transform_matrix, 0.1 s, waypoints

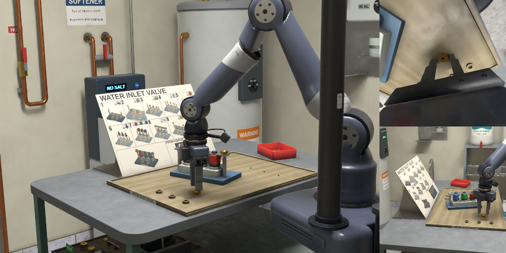R 378 279 39, 1 0 -100, -99 16 -1, 37. Base. Camera -988 910 501, 90 -40 -19, -41 -91 -2
matrix: -0.163 -0.987 0.007 0.378 -0.987 0.163 0.004 0.279 -0.005 -0.006 -1.000 0.039; gripper: 0.037
base: 0.000 0.000 0.000

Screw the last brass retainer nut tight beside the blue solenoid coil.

matrix: -0.177 -0.984 0.007 0.377 -0.984 0.177 0.004 0.279 -0.006 -0.006 -1.000 0.028
